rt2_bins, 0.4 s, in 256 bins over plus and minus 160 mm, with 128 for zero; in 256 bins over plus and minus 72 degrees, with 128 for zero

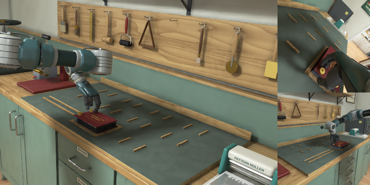R 501 -272 69, -1 -2 -100, -34 -94 2, 36, tips 15 21 124, 24 72 125, 6 72 125, -10 40 66, -22 40 59. Base. Camera -762 -842 612, 92 24 -31, 28 -96 6

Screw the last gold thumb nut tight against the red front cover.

0 126 127 146 128 128 130 162 128 128 128 128 128 128 128 128 128 128 128 128 128 128 128 128 128 128
